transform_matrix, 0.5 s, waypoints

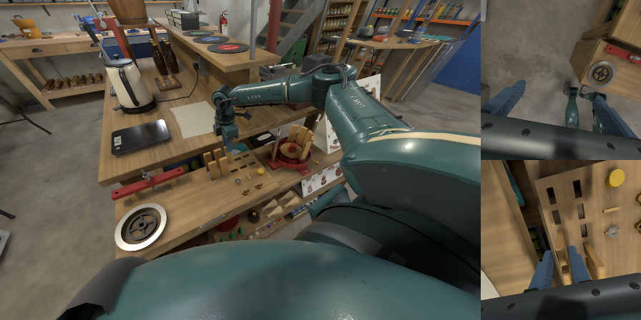R 531 -289 117, 0 0 -100, -99 12 0, 26. L 482 332 408, 0 0 -100, 0 -100 0, 110. Base. Head -35 46. Camera 95 -46 556, 56 -40 -72, -58 -82 0
right matrix: -0.119 -0.993 0.003 0.531 -0.993 0.119 0.001 -0.289 -0.001 -0.003 -1.000 0.117; gripper: 0.026
left matrix: 1.000 0.001 0.000 0.482 0.001 -1.000 -0.001 0.332 0.000 0.001 -1.000 0.408; gripper: 0.110
base: 0.000 0.000 0.000
head: -0.614 0.808

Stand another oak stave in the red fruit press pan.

right matrix: -0.127 -0.992 0.003 0.531 -0.992 0.127 0.001 -0.290 -0.001 -0.003 -1.000 0.114; gripper: 0.000
